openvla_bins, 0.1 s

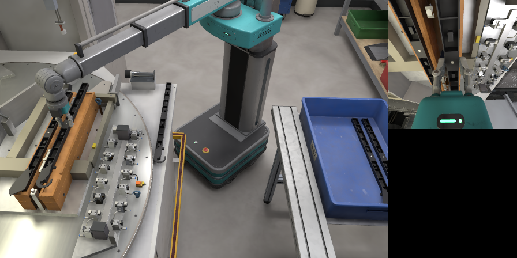R -470 -19 1194, 0 70 71, 100 4 -3, 25. Camera 1930, 0 -70 -72

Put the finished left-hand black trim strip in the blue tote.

133 128 128 128 128 128 3
